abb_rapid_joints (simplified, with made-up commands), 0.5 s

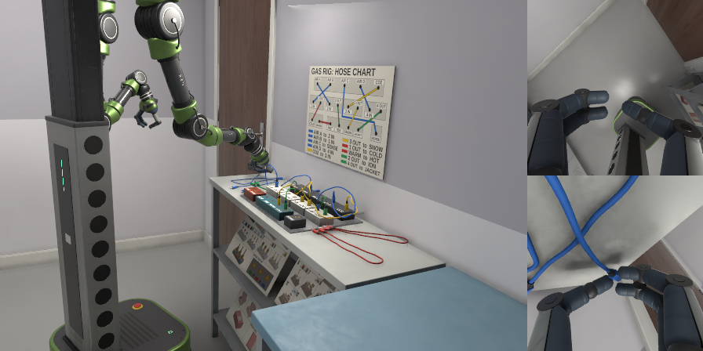R joints -9 16 68 -28 -50 -68, 694 -119 877, 54 41 -73, -32 91 28, 3, tips 0 -11 130, 12 12 131, -12 7 130. L joints 26 -14 141 27 -109 100, 358 341 1059, 11 33 -94, 48 -84 -24, 16, tips 0 17 130, 12 -16 131, -12 -16 130. Torso joints 744. Base. Camera -699 -1442 1334, 71 66 -24, 69 -72 3
T_ROB_R: MoveAbsJ [-9.0,15.6,68.1,-28.4,-49.5,-68.1], v10, fine, tool0;
T_ROB_R: g_MoveTo 3.3;
T_ROB_R: Set_thumb [0.0,-11.1,130.2];
T_ROB_R: Set_index [11.5,11.7,131.2];
T_ROB_R: Set_middle [-11.5,7.0,129.6];
T_ROB_L: MoveAbsJ [25.8,-14.3,140.7,27.2,-109.5,100.3], v10, fine, tool0;
T_ROB_L: g_MoveTo 16.1;
T_ROB_L: Set_thumb [0.0,17.1,129.8];
T_ROB_L: Set_index [11.5,-16.0,130.7];
T_ROB_L: Set_middle [-11.5,-16.1,130.5];
Set_torso [744.4];
Set_base [0.0,0.0,0.0];

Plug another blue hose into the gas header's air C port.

T_ROB_R: MoveAbsJ [-9.5,11.6,84.1,-23.7,-63.6,-66.1], v150, fine, tool0;
T_ROB_R: g_MoveTo 0.0;
T_ROB_R: Set_thumb [0.0,-7.1,128.1];
T_ROB_R: Set_index [11.5,5.7,128.2];
T_ROB_R: Set_middle [-11.5,5.6,128.6];
T_ROB_L: MoveAbsJ [25.8,-14.3,140.7,27.2,-109.5,100.2], v10, fine, tool0;
T_ROB_L: Set_thumb [0.0,17.6,130.0];
T_ROB_L: Set_index [11.5,-15.5,131.1];
T_ROB_L: Set_middle [-11.5,-15.3,130.9];
Set_base [-0.1,0.1,0.0];
